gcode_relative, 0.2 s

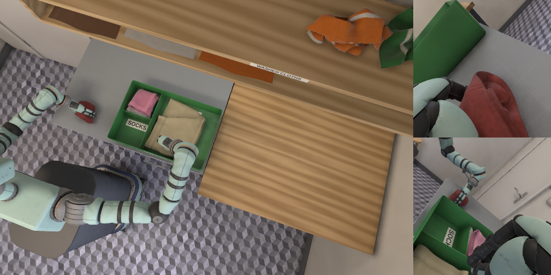R 438 -444 1043, 5 17 -98, 30 94 17, 0, tips 10 36 103, 18 41 105, 3 42 106. L 481 94 791, 0 -2 -100, -6 100 -2, 81, tips 13 13 102, 17 -87 105, 3 -88 105. Base. Camera 322 -680 2073, 19 7 -98, 34 -94 0

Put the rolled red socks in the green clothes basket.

T1 G91 G1 X0.1 Y-0.3 Z0.2
T2 G91 G1 X-0.6 Y-0.1 Z1.6
T2 M100 (thumb) -0.1 -2.2 0.5
T2 M100 (index) 0.0 2.4 0.4
